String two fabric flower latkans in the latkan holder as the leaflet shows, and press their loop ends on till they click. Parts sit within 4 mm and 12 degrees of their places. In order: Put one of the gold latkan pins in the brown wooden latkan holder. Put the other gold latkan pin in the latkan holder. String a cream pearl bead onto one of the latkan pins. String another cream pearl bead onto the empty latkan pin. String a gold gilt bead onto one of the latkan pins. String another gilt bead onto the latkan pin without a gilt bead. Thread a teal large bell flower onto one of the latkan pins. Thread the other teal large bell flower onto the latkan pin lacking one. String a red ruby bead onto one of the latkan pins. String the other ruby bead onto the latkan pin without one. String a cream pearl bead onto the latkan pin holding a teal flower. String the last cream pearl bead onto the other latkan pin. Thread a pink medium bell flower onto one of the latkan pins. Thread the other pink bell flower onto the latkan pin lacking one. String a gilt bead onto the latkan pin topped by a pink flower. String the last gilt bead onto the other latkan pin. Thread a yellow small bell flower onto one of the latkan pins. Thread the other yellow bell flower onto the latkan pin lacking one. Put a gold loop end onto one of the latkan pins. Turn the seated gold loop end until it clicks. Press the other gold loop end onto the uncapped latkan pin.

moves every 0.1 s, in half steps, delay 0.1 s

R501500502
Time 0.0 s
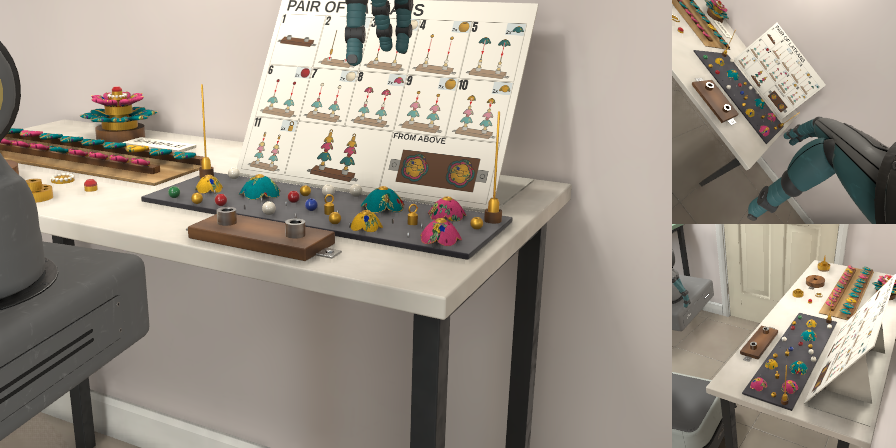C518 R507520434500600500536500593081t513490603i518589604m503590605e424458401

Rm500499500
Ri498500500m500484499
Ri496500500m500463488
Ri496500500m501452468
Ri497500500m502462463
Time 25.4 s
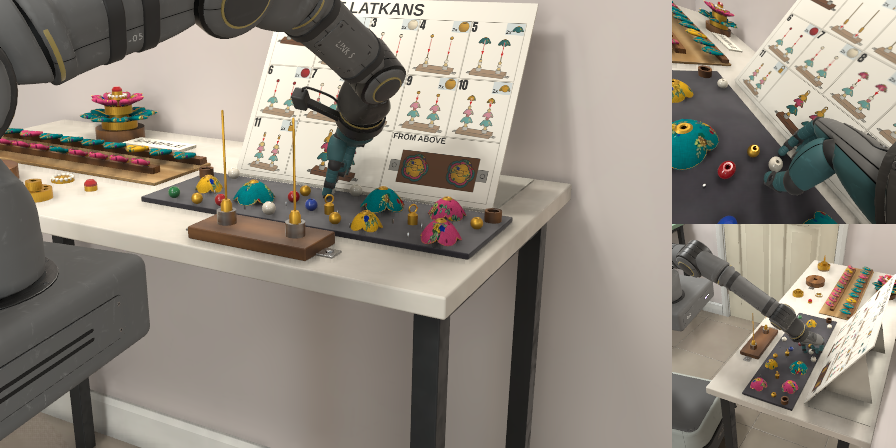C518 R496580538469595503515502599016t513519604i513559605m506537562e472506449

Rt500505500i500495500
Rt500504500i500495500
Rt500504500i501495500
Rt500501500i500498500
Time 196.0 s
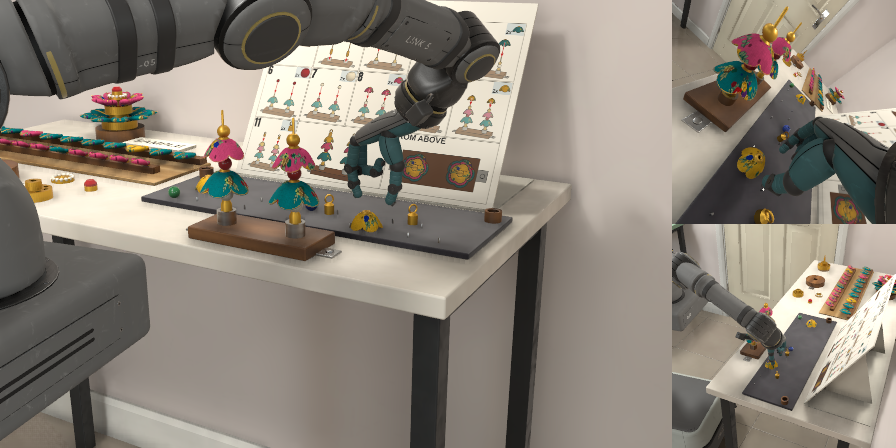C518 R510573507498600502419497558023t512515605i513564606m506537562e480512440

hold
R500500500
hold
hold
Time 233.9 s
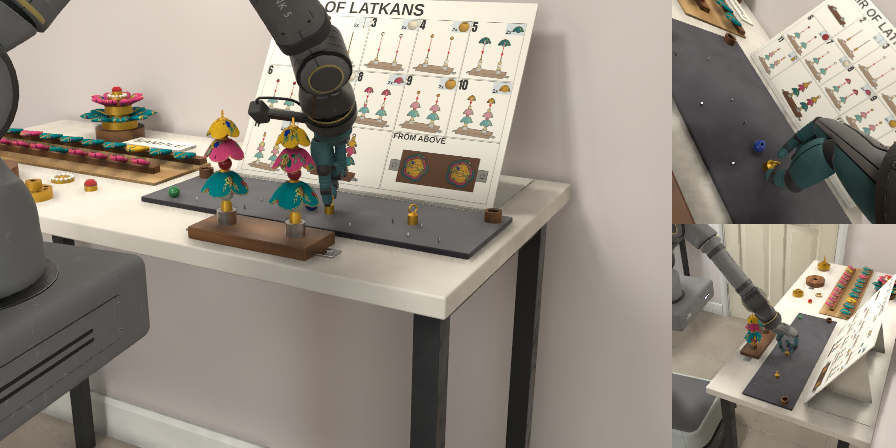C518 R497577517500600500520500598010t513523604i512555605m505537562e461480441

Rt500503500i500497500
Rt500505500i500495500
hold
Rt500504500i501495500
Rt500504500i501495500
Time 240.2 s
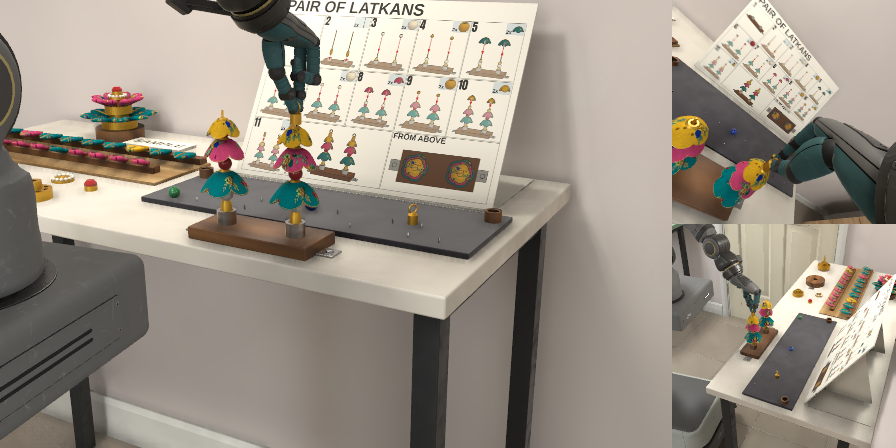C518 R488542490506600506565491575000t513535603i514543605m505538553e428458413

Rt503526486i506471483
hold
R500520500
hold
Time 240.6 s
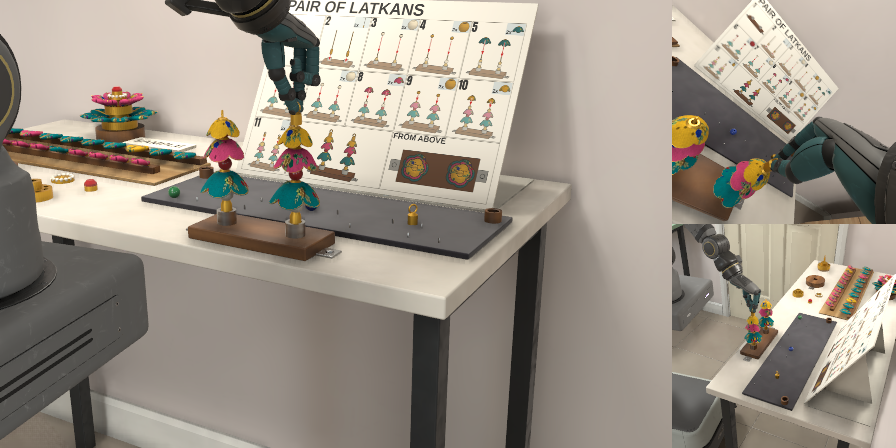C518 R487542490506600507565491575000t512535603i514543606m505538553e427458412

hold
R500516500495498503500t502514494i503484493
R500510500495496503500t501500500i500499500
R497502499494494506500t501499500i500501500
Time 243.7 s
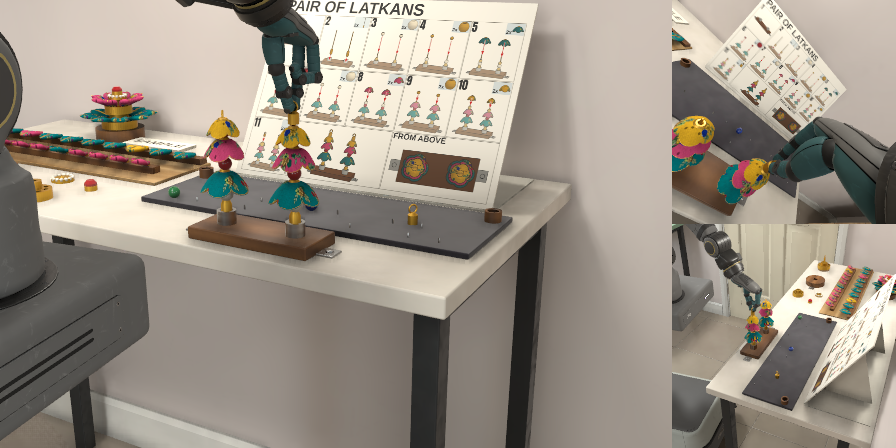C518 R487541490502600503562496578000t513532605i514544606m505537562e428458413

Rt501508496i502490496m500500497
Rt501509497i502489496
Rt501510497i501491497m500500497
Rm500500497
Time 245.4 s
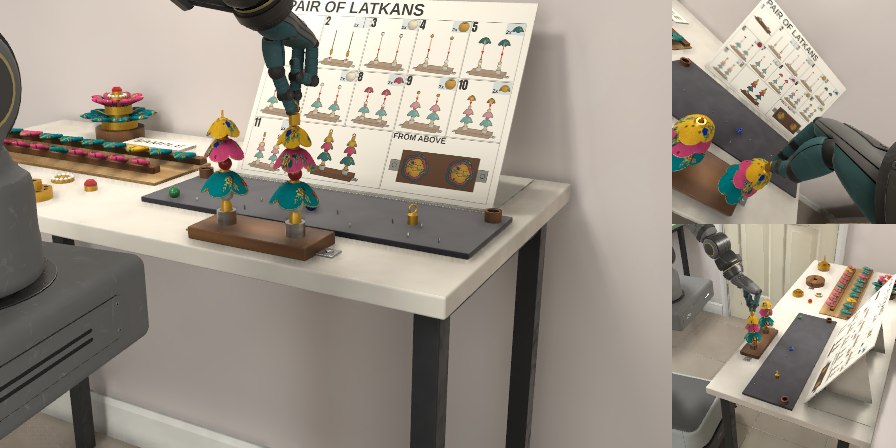C518 R487542490503600504562496578000t512534604i514542605m506538554e428458413

R499530498t505528485m500500499
R499530498
hold
R497530499
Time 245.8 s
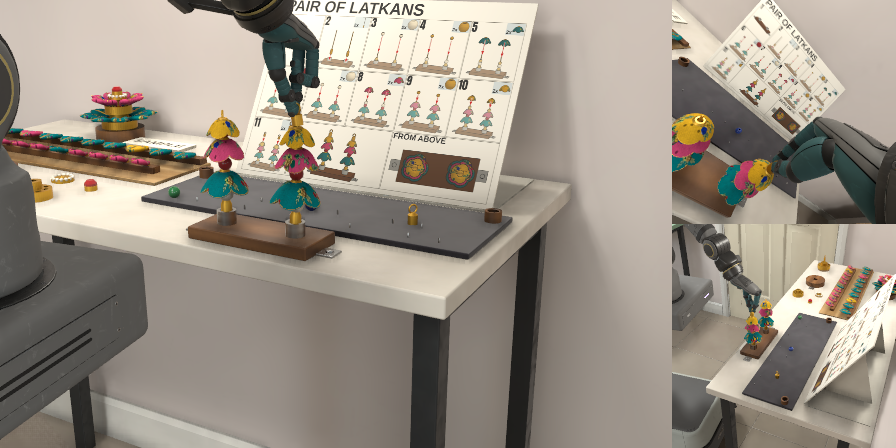C518 R487542490503600504562495578000t511535604i514542605m506538553e428458414

hold
hold
R497524499t504521490i504477488
R497516499t501508497i501492497
R497504499t500499500i500501500
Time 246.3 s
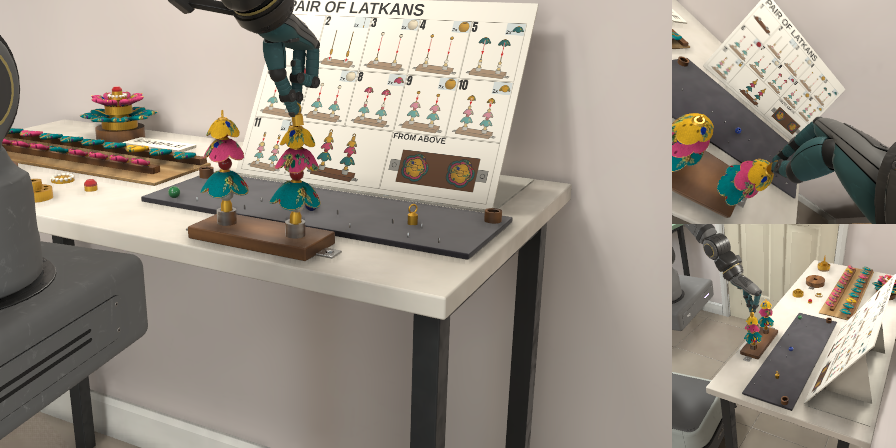C518 R487542490503600504562495578000t511534604i514542605m506538553e428458414

R498494501i500501500
R498490501t501497500i500501500
R501492502t501497500i500501500
Rt501494500i499506500m500500501
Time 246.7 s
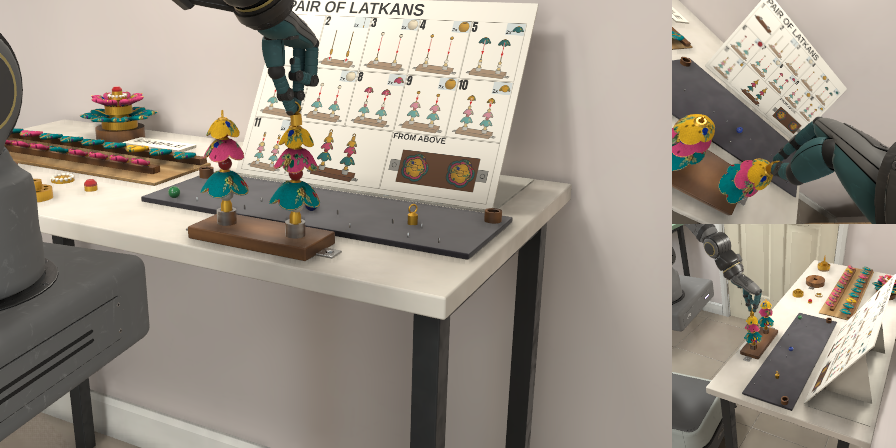C518 R487541490502600503562496578000t510532604i514545606m506538553e428458413

Rt502489500i499512499m500499505
Rt502492500i499510499m500499506
Rt501496501i499506500m500498505
Rm500498504
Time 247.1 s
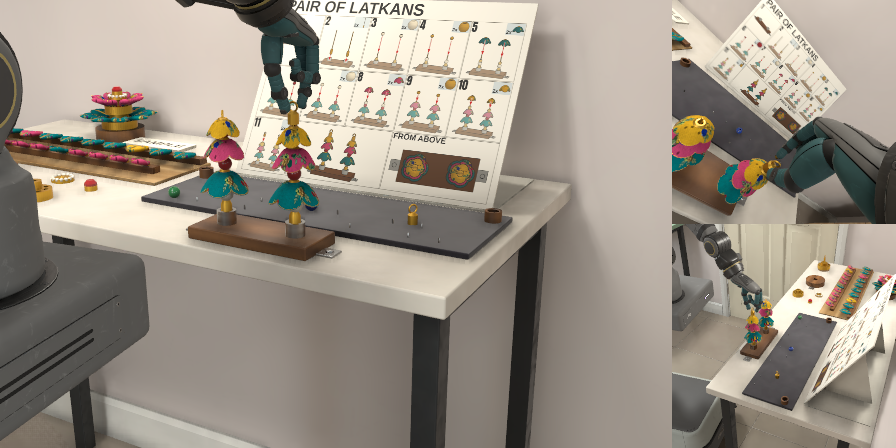C518 R487541490502600503562496578010t512523604i513554605m506537557e428458413

Rt500501500m500499503
Ri500499500
hold
Rt500505500i500494500m500501502
Rt500504500
Rt500504500i500494500
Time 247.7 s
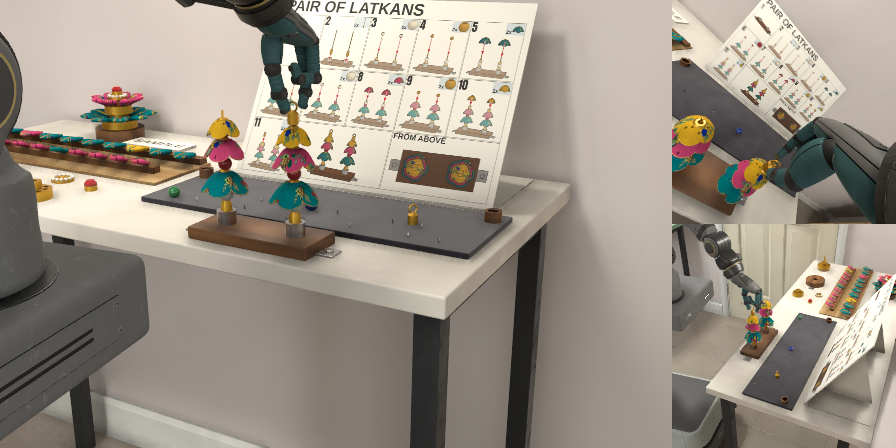C518 R487541490502600503562496578008t512525604i513554606m506536561e428458413

Rt500504500i501493500
Rt500504500i501494500
Rt500504500i501493499
Rt500504500
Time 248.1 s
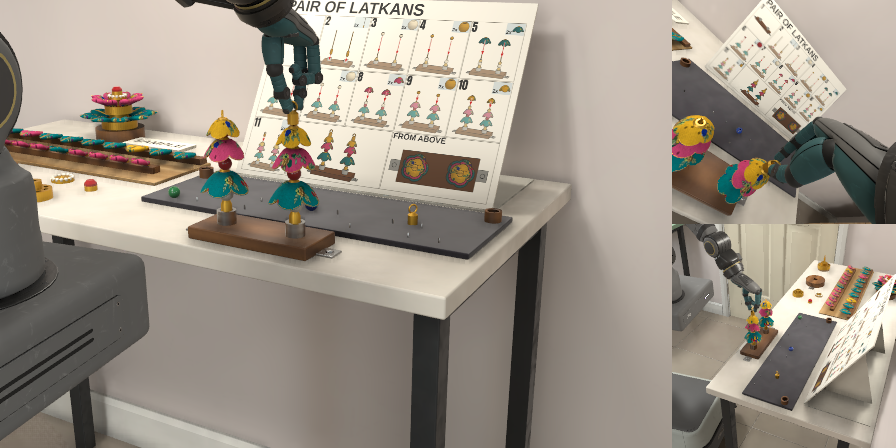C518 R487541490502600503562496578000t513530604i513547606m506536562e428458413

Rt500504500
Rt501503499i501496499
Rt501506497i501492497m500500498
Rt501507497i502490496m500500497
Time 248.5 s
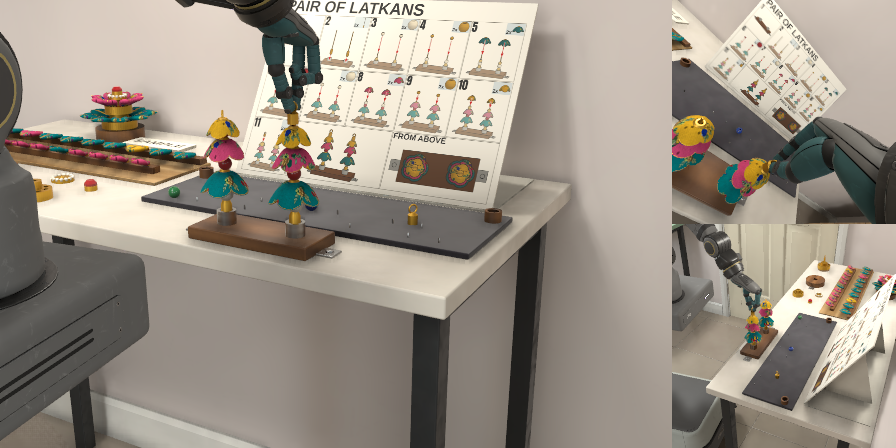C518 R487541490502600503562496578000t513532605i514544606m506536562e428458413

Rt501508497
Rm500500497
Ri501492497m500500497
hold
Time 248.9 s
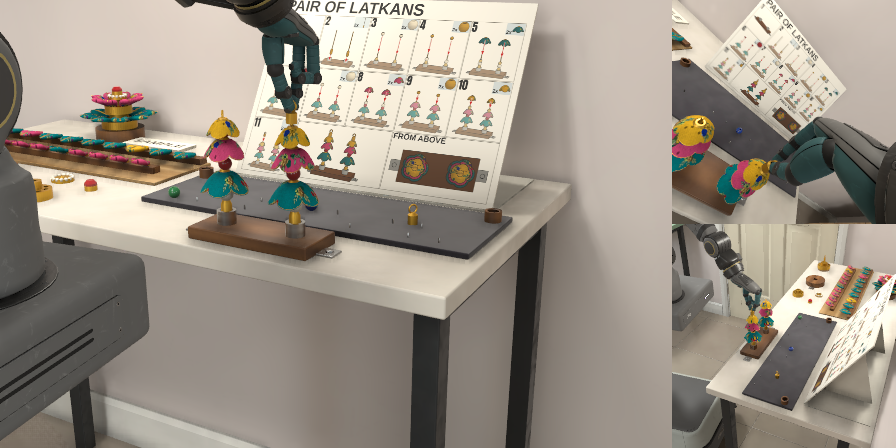C518 R487541490502600503562496578000t513532604i515542605m506536559e428458413

hold
R500500500500486500500m500500497
R500500500500470500500
R500500500500458500500
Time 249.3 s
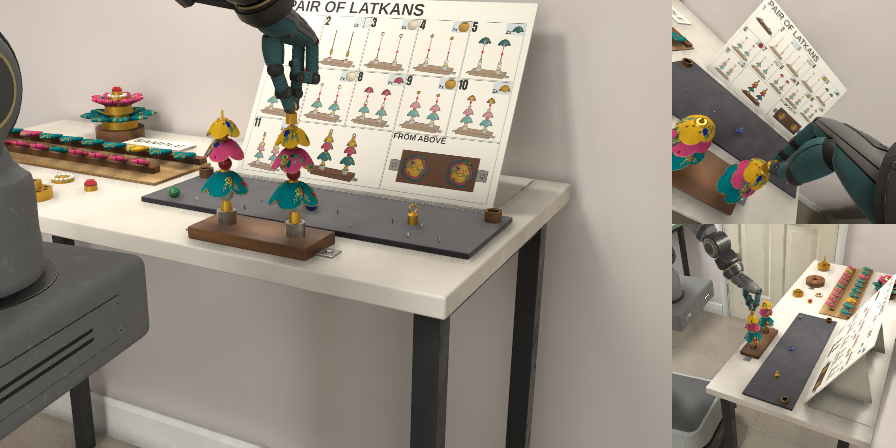C518 R487541490502600503560497580000t513532604i514542605m506536556e428458413

R501500502500454500500m500500498
R503500501500454500500
R503500501500454500500
R503498501502452499500m500501499
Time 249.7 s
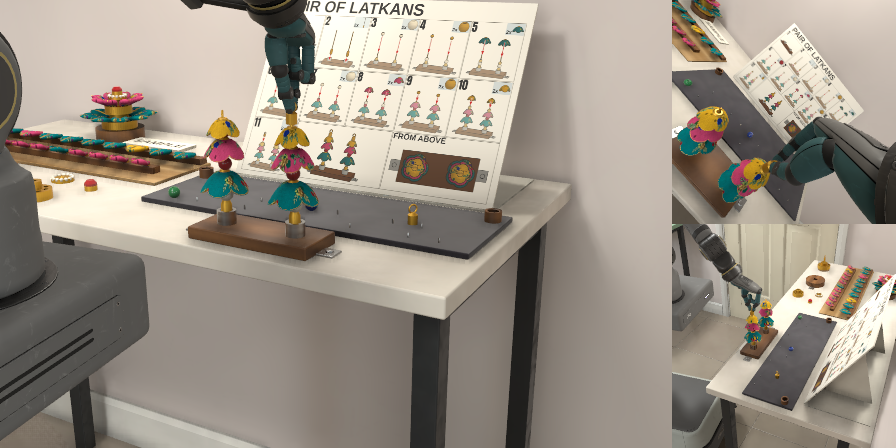C518 R487541490501600503538497593000t513532604i514542605m506536554e429459414

R501498502502452499500
R501498502502452499500
R501500502500454500500
R503500501500454500500
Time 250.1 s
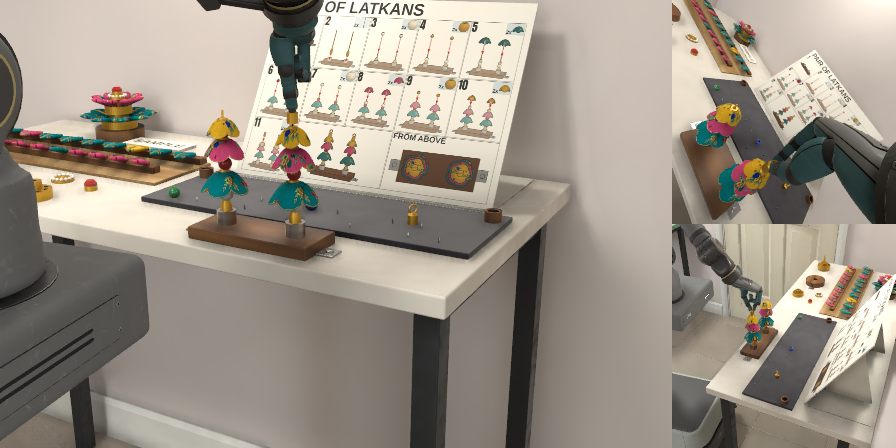C518 R487541490501600504512496599000t513532604i514542605m506537553e432459418

R503500501500454500500
R502500499500454500500
R500500500500454500500
R500500500500454500500
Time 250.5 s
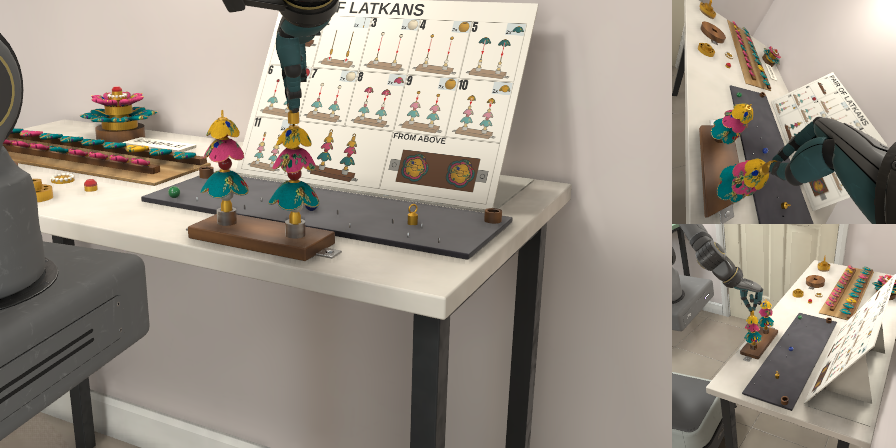C518 R487541490500600504486496599000t513532604i514542605m506537553e435461422

R501500502500456500500
R502500499500470500500
hold
R500500500
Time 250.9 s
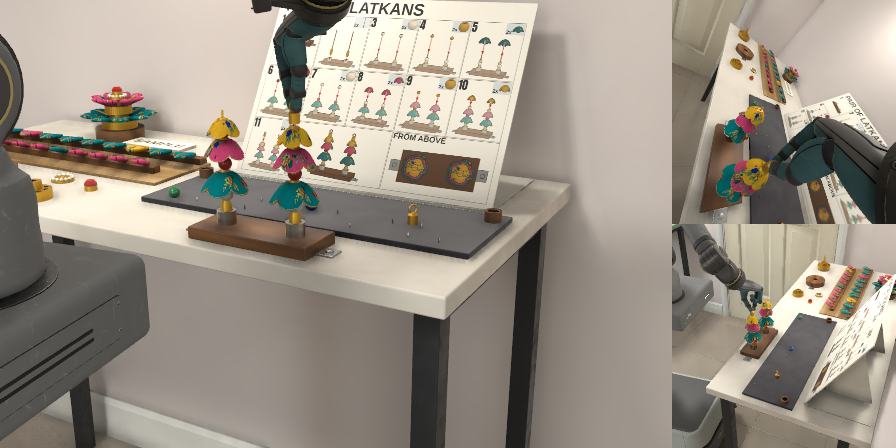C518 R487541490499600504464496593000t513532604i514542605m506537553e439463427

R500500500500498500500
hold
hold
R501500502
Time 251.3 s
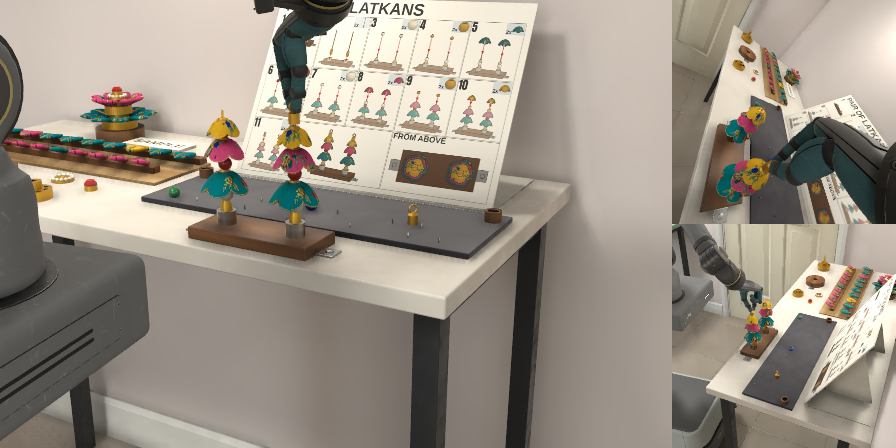C518 R487541490499600504463496593000t513532604i514542605m506537553e440463427

Rt501504499i501496499
Rt499500500i500499500
Rt500499500i500501500
Rt500498500i500501500
Rt501498500i500503500
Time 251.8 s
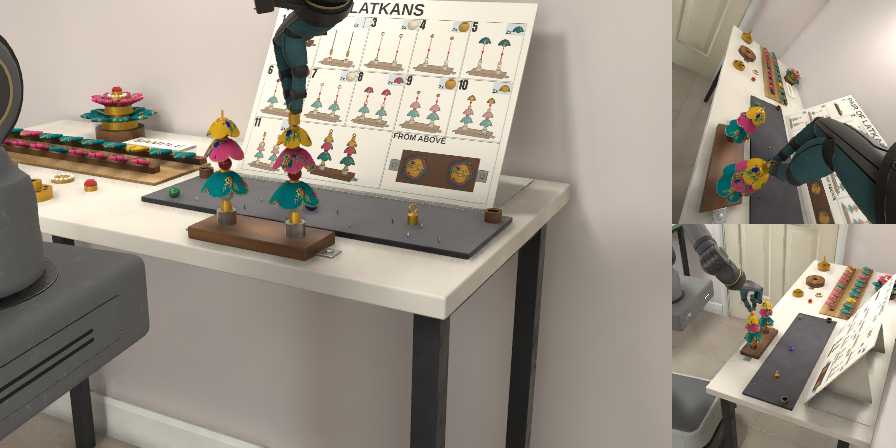C518 R487541490499600504463496593000t512530604i514543605m506537553e440463427

Rt500498500i499504500
Rt500491500i498516500m500499503
Rt500487500i497525499m500500505
Rt500491500i498517499m500500506
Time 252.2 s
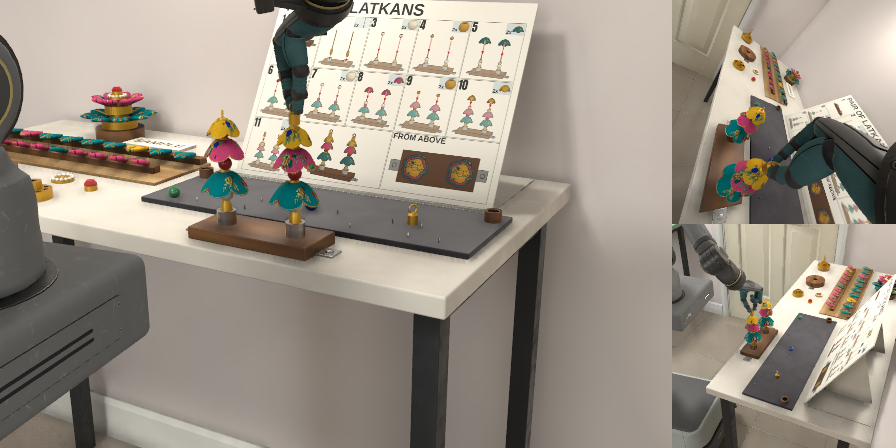C518 R487541490499600504463496593005t512525605i514548606m506537554e440463427

Rt500497500i499506499m500500506
Ri500498500
Rt500502500m499500503
hold
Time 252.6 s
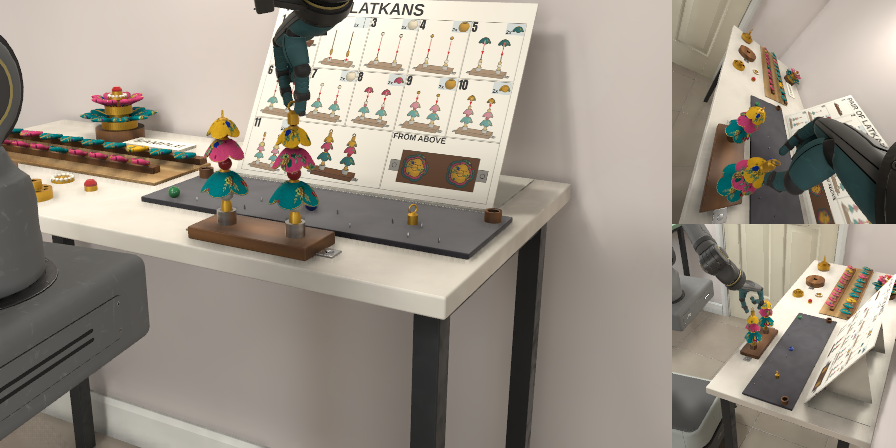C518 R487541490499600504463496593017t513519605i512560605m506537561e440463427

hold
R500500500498508501500m500500501
R500500500498524501500
R500502500500538500500
R500502500500548500500
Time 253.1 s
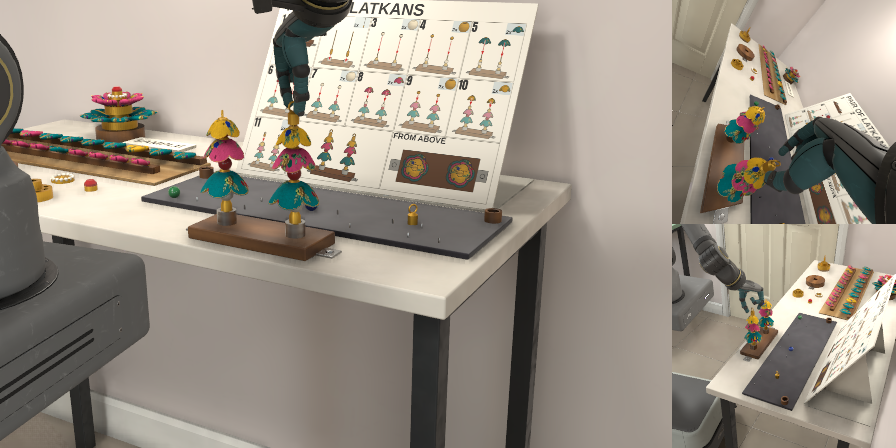C518 R487541490499600503466497594015t513520605i512559605m505537562e439463427

R500504500500550500500
R500502500500550500500
R500502500500550500500
R500502500500550500500
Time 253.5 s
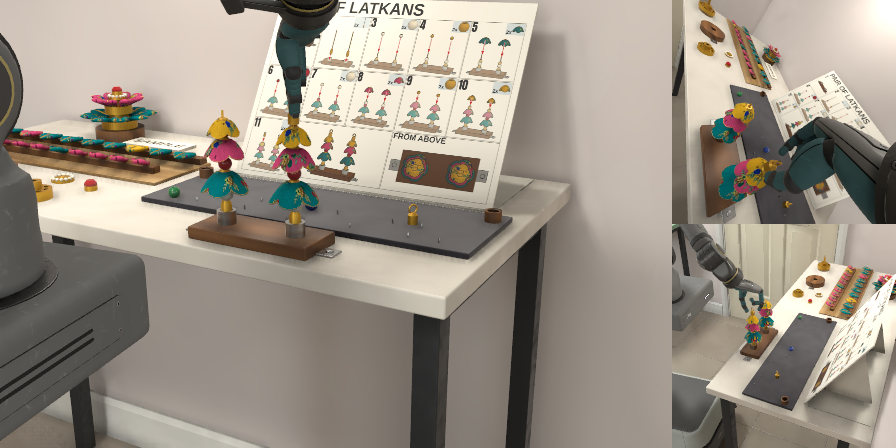C518 R487542490500600503493497600015t513520605i512559605m505536562e435460422

R500504500500550500500
R501504502500550500500
R501502502500550500500
R501502502500550500500
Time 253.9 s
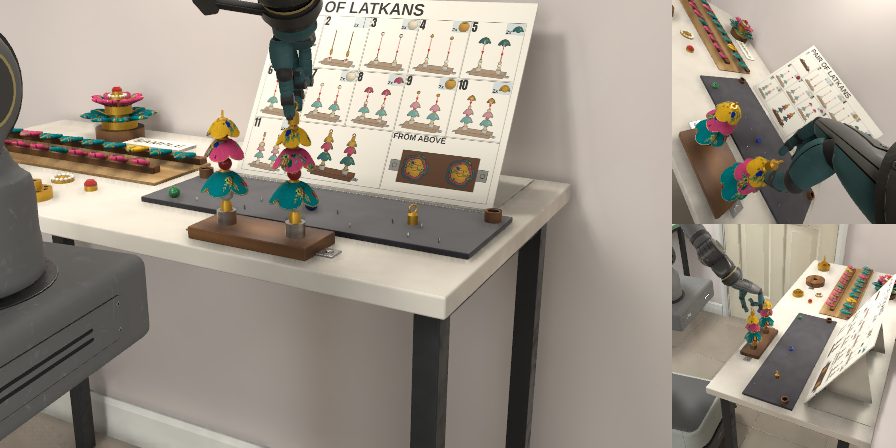C518 R487542490501600503522497598015t513520605i512559605m505536562e431459417

R500504500500550500500
R500504500500550500500
R500502500500550500500
R499502503500550500500
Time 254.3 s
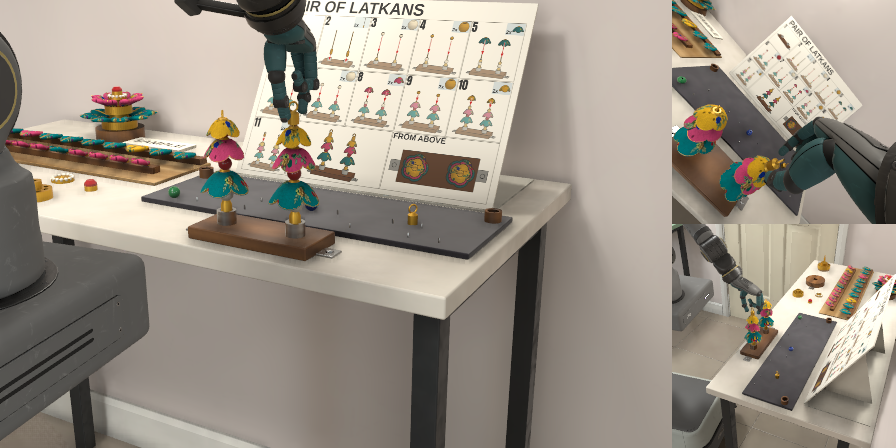C518 R487543490501600503548497588015t513520605i512559605m505537562e429459414

R501502502500552500500
R503502501500552500500
R503502501502552499500
R503502501501552497500
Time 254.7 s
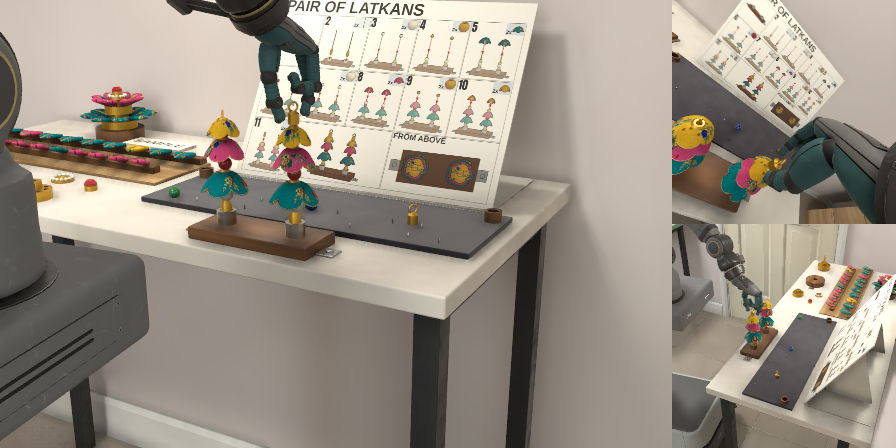C518 R486544490502600502571497571015t513520605i512559605m505537562e428458414

R504502503501552497500
R504502503499552498500
R504502503502542499500
R503500501500526500500
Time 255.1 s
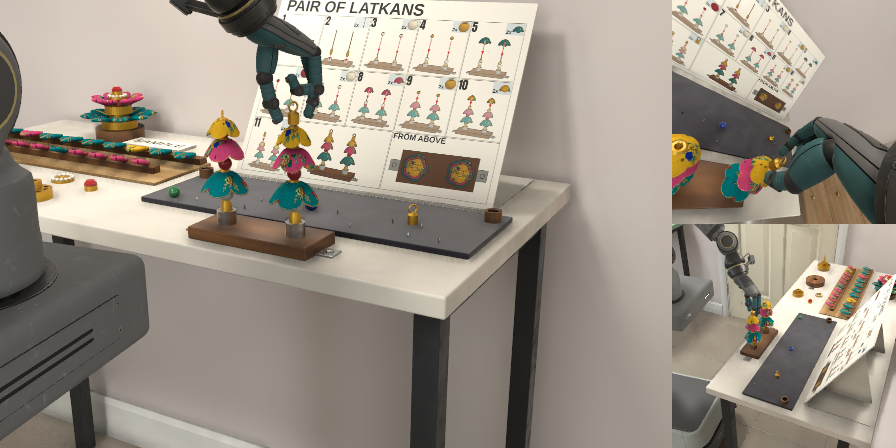C518 R487544490503600501588496548015t513520605i512559605m505537562e428459416

R502500499
R502500499500504500500
hold
hold
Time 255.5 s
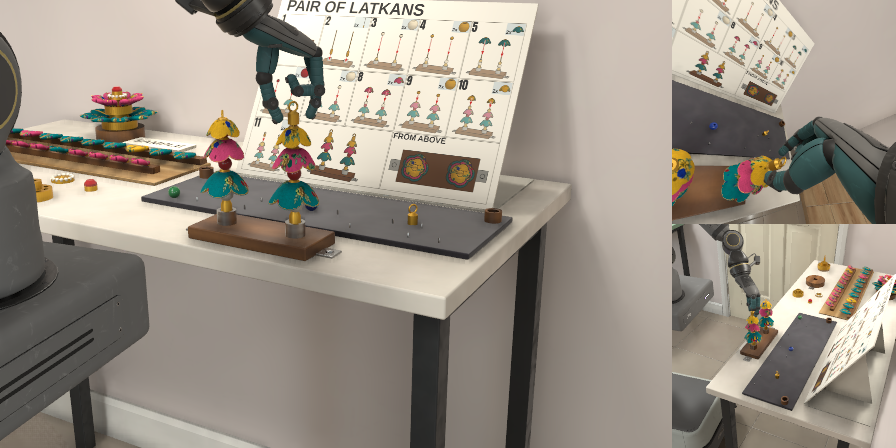C518 R487544490504600501593496537015t513520605i512559605m505537562e428459418

hold
Rt500503500i500498500
Rt500505500i500496500
Rt500505500i500496500
Rt500505500i500496500
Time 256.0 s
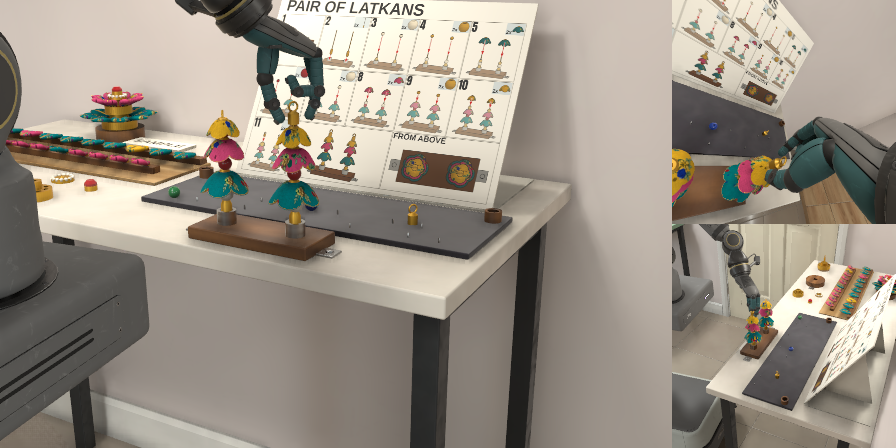C518 R487544490504600501593496537011t513523605i513557605m505537562e428459418

Rt500505500i500495500
Rt500504500
Rt500505500i501495500
Rt500505500i501495500
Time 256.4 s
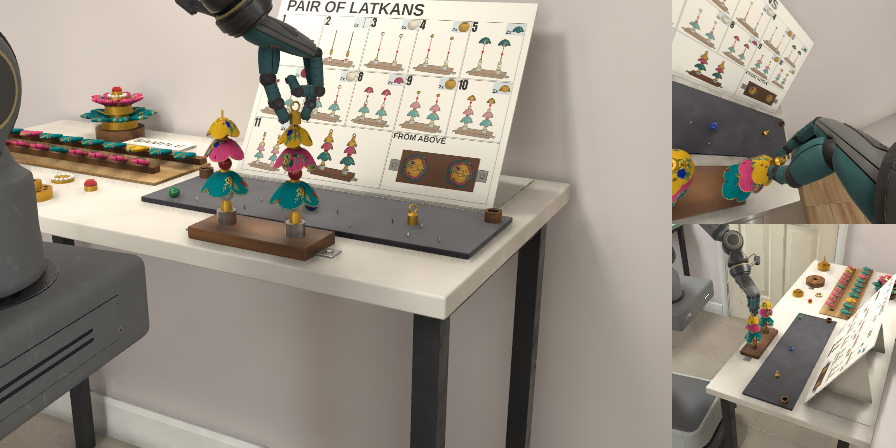C518 R487544490504600501593496537004t513528605i513553605m505537562e428459418

Rt500501500i500499500
Rt500504498i500496498m500500499
R500500500500498500500i500496498m500500497
R500500500500486500500t501506498i501494498
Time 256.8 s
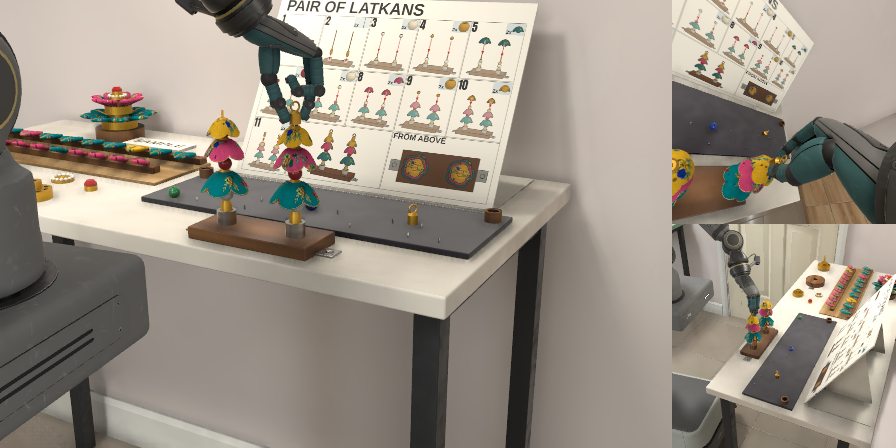C518 R487544490504600501593496537002t513529605i513551605m505537562e428459418

R500500500500472500500i501495499m500500497
R502500499500460500500m500500498
R502500499498454501500m500500498
R501500502500452500500
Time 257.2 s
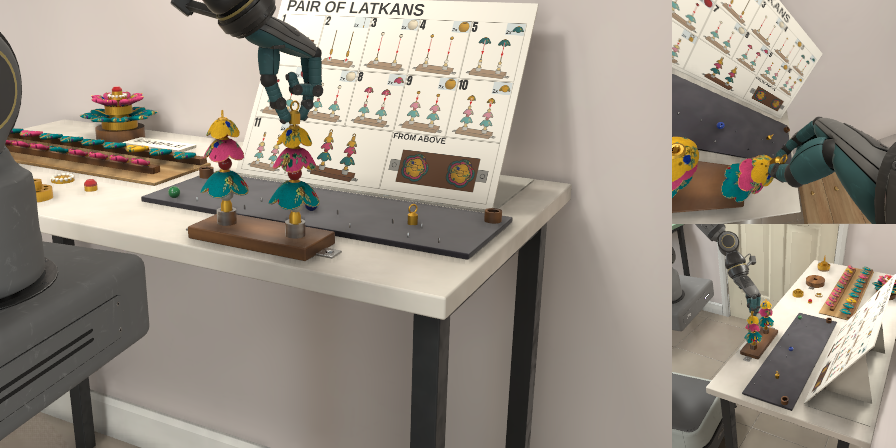C518 R487544490503600502586496551002t513530604i513551605m505537559e428459416

R501498502500454500500
R503500501500454500500
R502500499500454500500
R502500499500454500500
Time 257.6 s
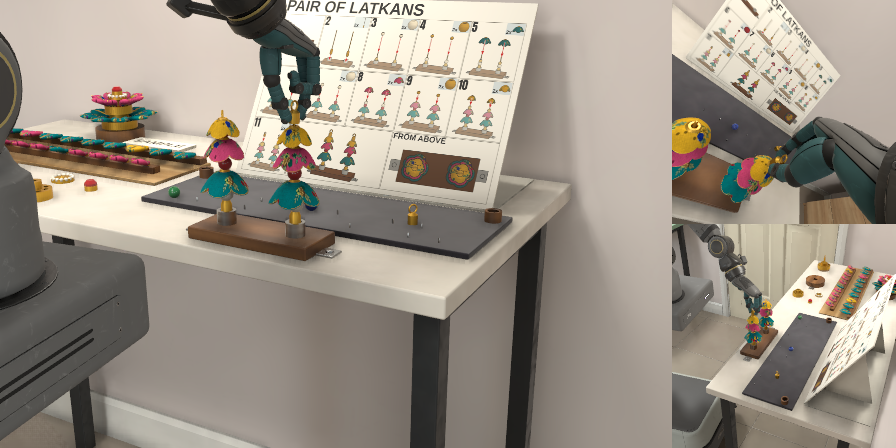C518 R487544490502600502570497571002t513530604i513551605m505537558e428458414

R503500501500454500500
R501500502500454500500
R501498502500452500500
R501498502500452500500
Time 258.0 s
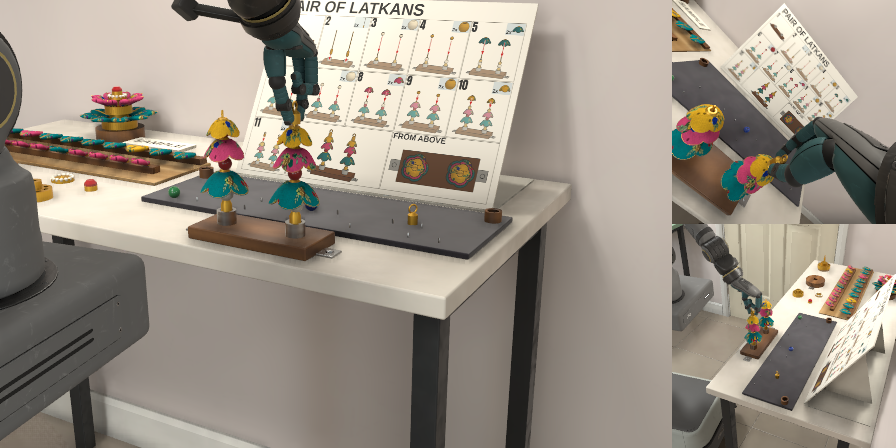C518 R487544490502600502550497587002t513530604i513551605m505537558e429459415

R501498502500452500500
R501500502502452499500
R501498502503454501500
R501500502503454501500
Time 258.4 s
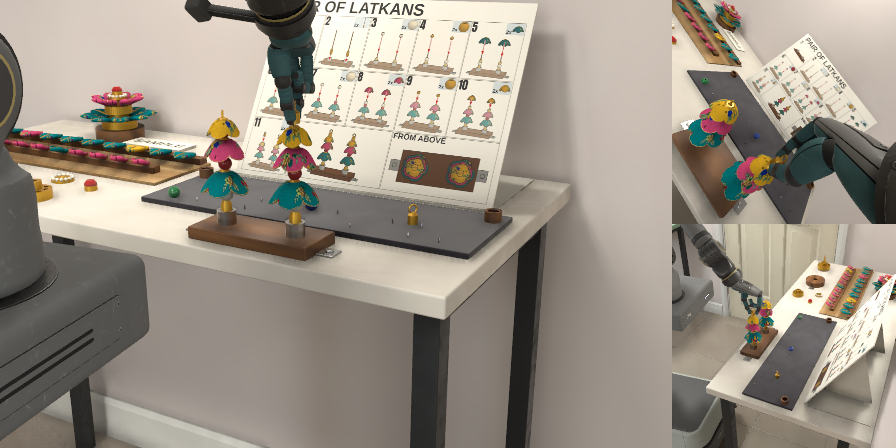C518 R487544490501600503525497597002t513530604i513551605m505537558e431459417

R503498501500454500500
R503500501500454500500
R500500500500454500500
R500500500500454500500
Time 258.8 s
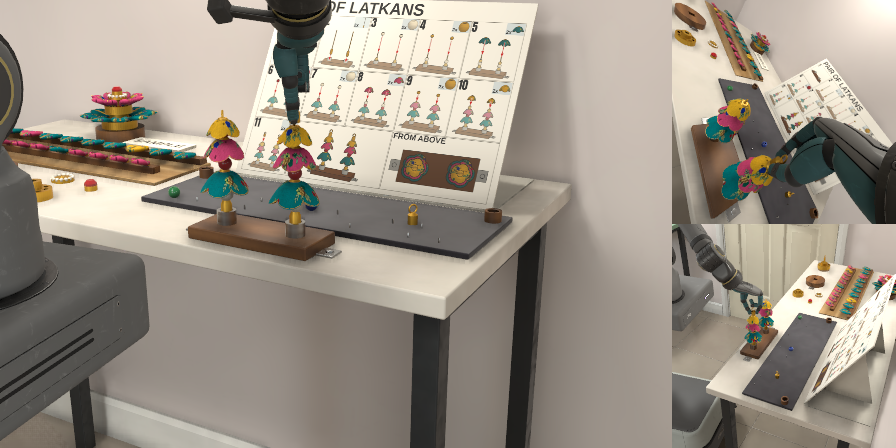C518 R487544490500600504499496600002t513530604i513551605m505537558e434460421

R500500500500454500500
R503500501500454500500
R503500501500456500500
R500500500500468500500
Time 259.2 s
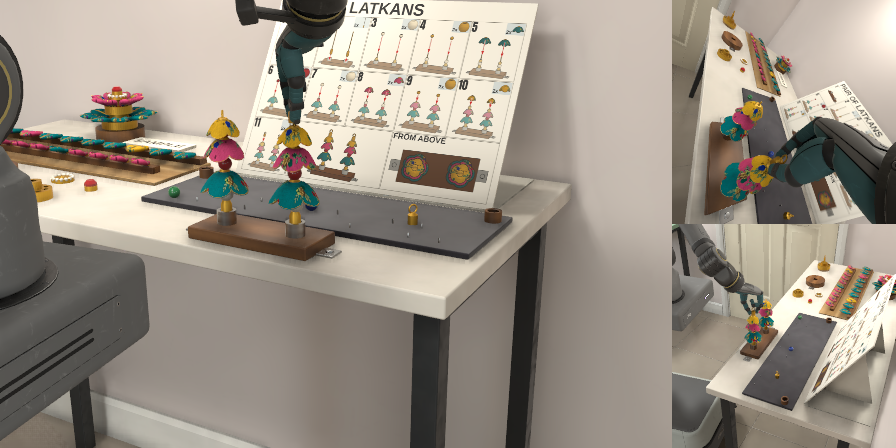C518 R487544490499600504473496596002t513530604i513551605m505537558e438462425

R500500500
hold
hold
hold
Rt500503500i500497500
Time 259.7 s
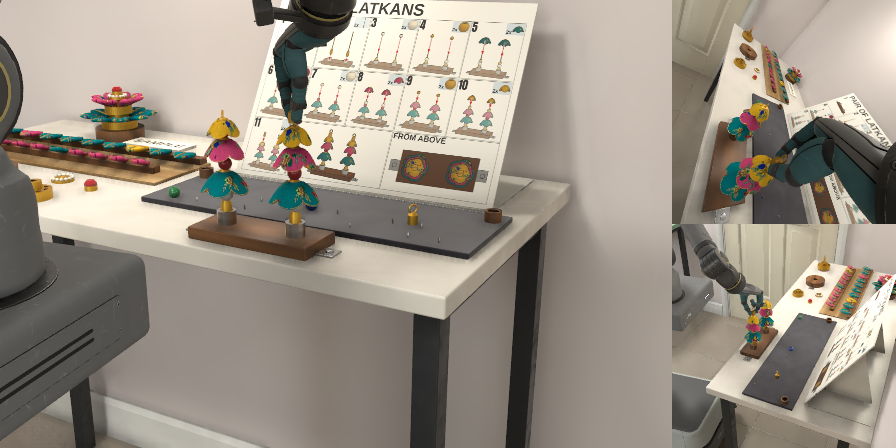C518 R487544490499600504463496593002t513530604i513551605m505537558e441463428

Rt501500500i500499500
Rt500499500i500501500
Rt500498499i500502499
Rt500498500i500503500
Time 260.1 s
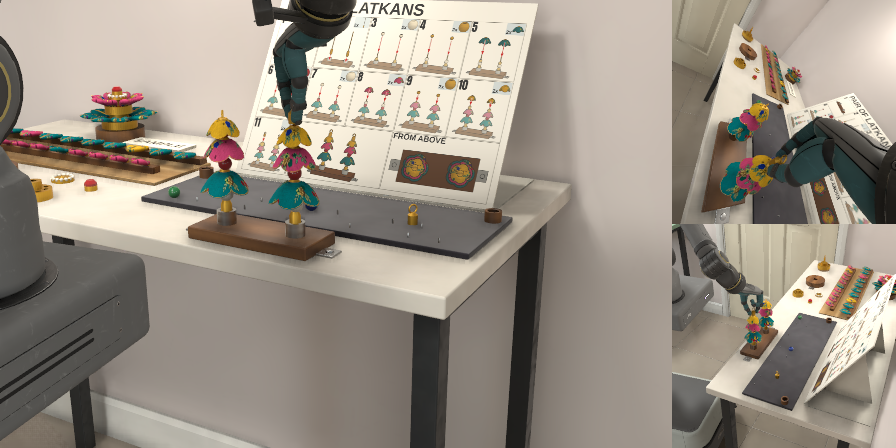C518 R487544490499600504463496593004t513528605i513552606m505537558e441463428

Rt500497500i500503500
Rt500493500i500506500m500500502
Ri500504500m500499503
hold
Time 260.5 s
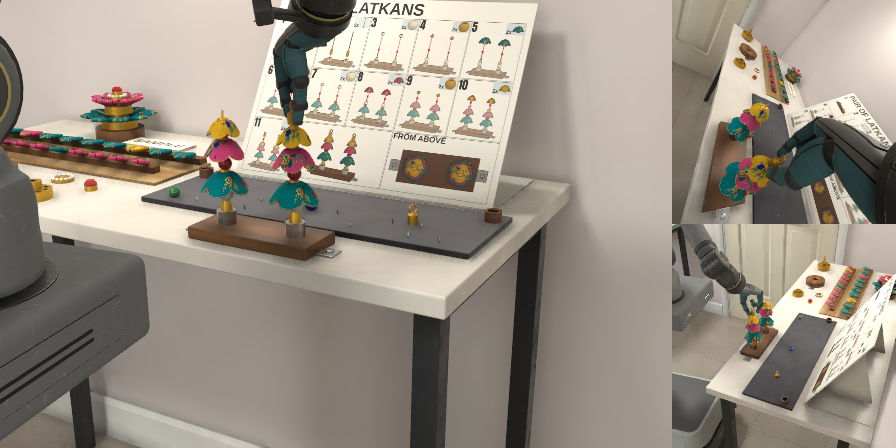C518 R487544490499600504463496593010t513524604i513556605m505537558e441463428

Rt500497500m500500502
R500496500500504500500m500500502
R500492500500514500500
R500488500500524500500
R500488500500530500500
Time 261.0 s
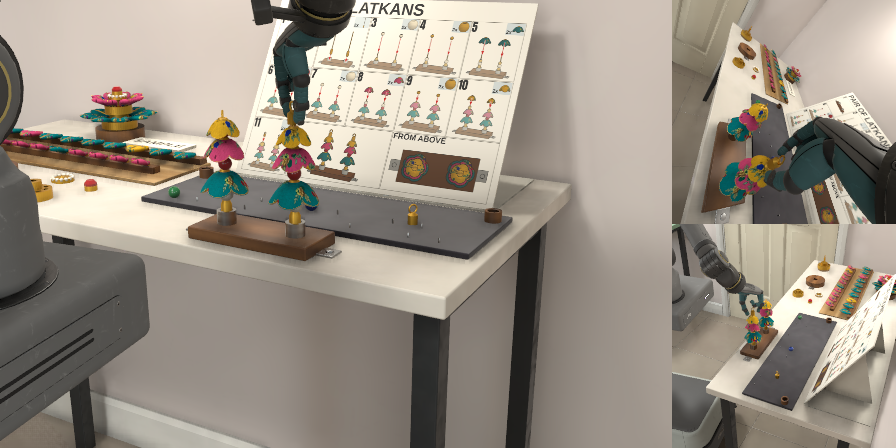C518 R487544490499600504465496594014t513520604i513558605m505536562e440463427

R501488502500530500500
R503490501500530500500
R503492501500526500500
R500494500
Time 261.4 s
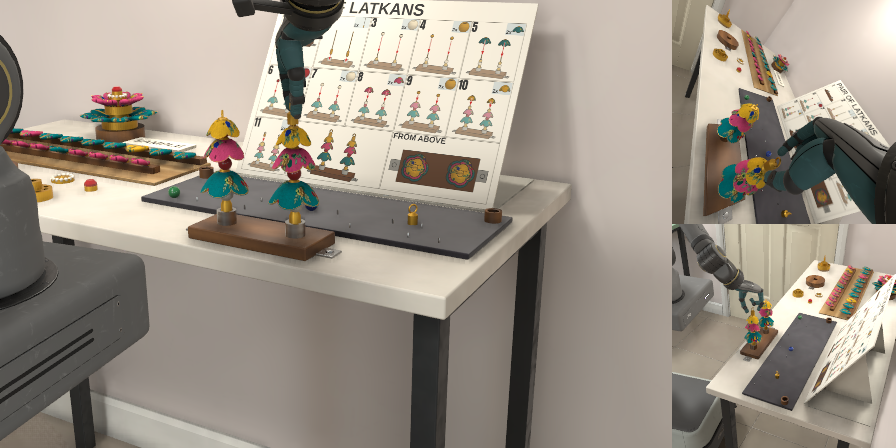C518 R487542490500600504481496598014t513520604i513558605m505536562e437461424

hold
R500498500
hold
hold
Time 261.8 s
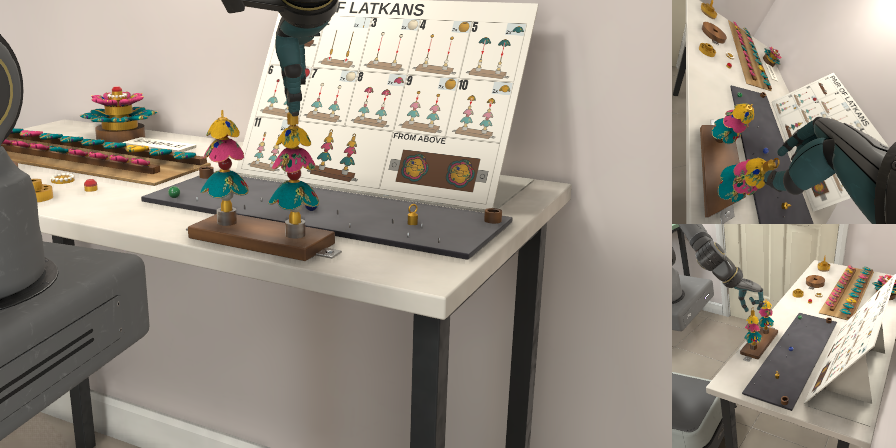C518 R487541490500600504488496599014t513520604i513558605m505536562e436461422

R501500502500514500500t500501500i500499500
R501500502500528500500t501510498i501490498m500501499
R500500500500542500500t500502500i500498500m500501501
R500500500500546500500t500508498i500492498m500501500
R500500500500546500500t501519494i502482493m500500498
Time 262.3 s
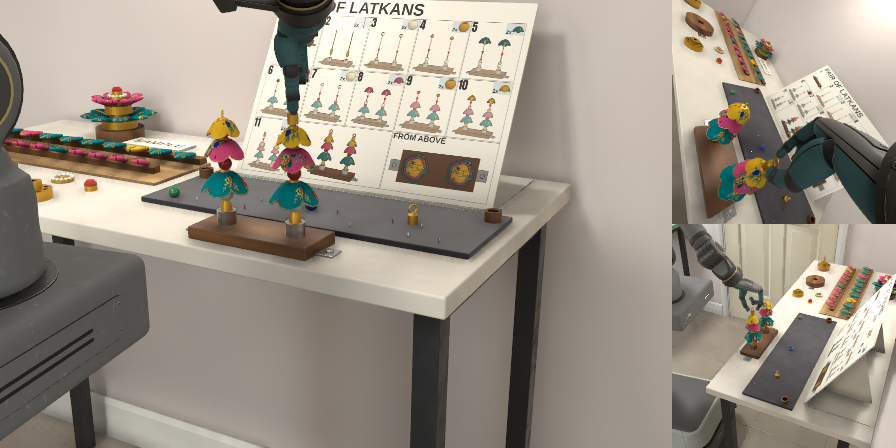C518 R487541490501600504500496600007t513525604i514553605m505537561e434460420

R500500500500546500500t500501500i500498500m500500501
R500500500498546501500t501509497i502492497m500500499
R500500500498546501500t499489503i498512503m500500502
R501500502500546500500t499491502i498509502
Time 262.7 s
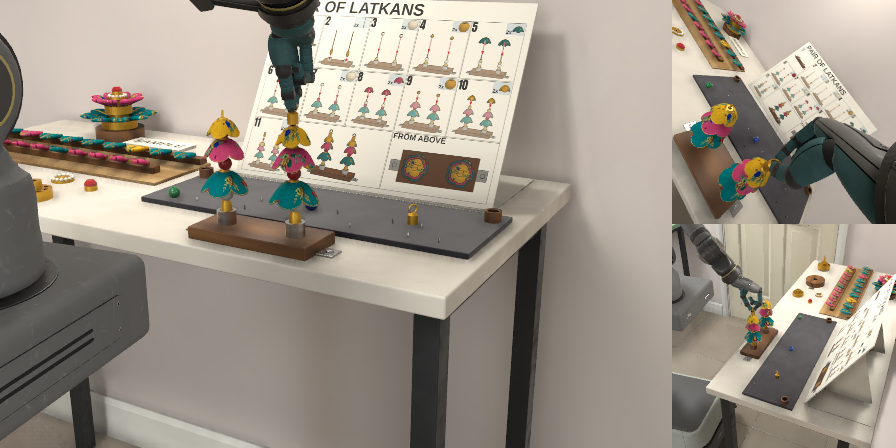C518 R487541490501600503527496596000t513532602i514546603m505537562e431459416

R501500502500546500500t499489503i498511503m500500501
R501498502500546500500t500496501i499504501
R501498502500544500500i500501500
R501498502502532499500t500501500i500499500
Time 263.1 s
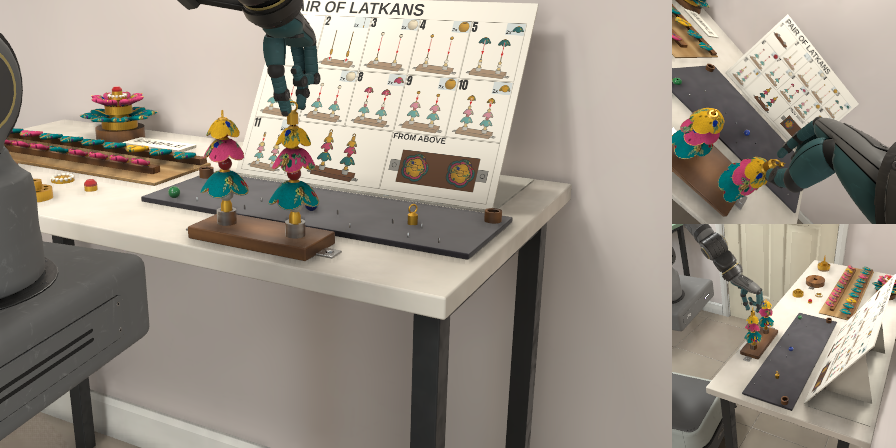C518 R487541490502600502550497586011t512523605i513556606m505537563e429458413

hold
Rt500501500
hold
hold
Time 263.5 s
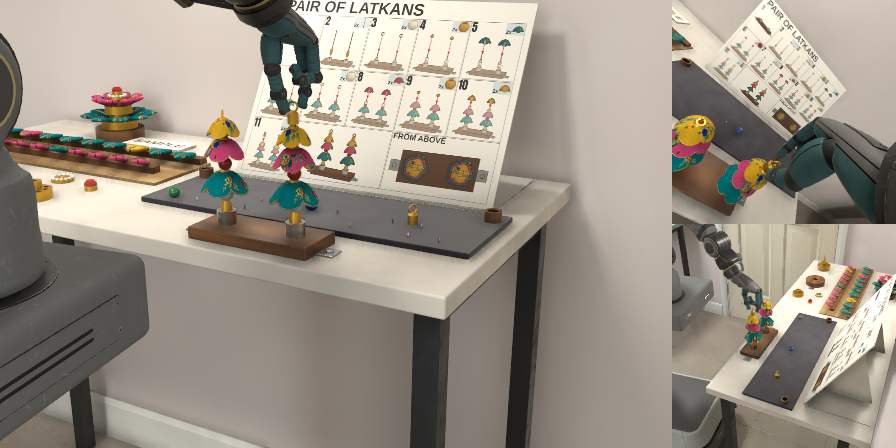C518 R487541490503600503562496579010t513523605i513555606m505537563e428458413

Rt500503500i500496500
Rt500505500i501494500
Rt500505500i501494500
Rt500505500i501494500
